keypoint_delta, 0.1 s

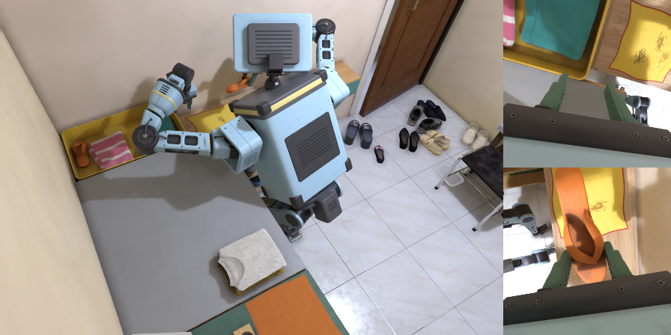R 27 1313 1527, -30 93 -21, -57 0 82, 50. L -262 1239 1246, -13 99 7, 85 7 52, 56. Base. Camera 1754, 3 80 60, 100 -4 0

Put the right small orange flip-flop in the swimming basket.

R500500499497499505503499497 L500500499499500501499500501 B498505541
